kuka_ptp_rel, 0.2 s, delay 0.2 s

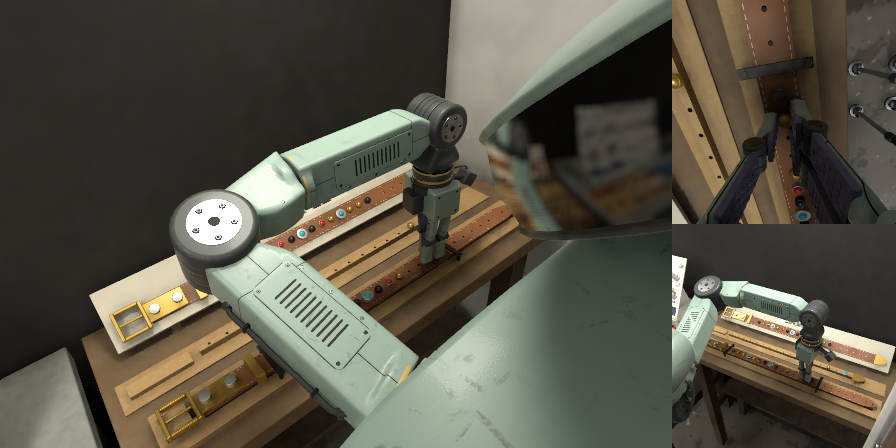R joints -22 110 79 114 68 91 7, 561 -266 38, 0 0 -100, -98 18 0, 11. Torso joints 580. Base. Camera 139 205 576, 67 -44 -60, -60 -80 -8

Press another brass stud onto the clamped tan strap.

PTP_REL {A1 0.06, A2 -0.28, A3 0.46, A4 0.19, A5 0.41, A6 -0.32, A7 -0.08}
GRIP(0.3)
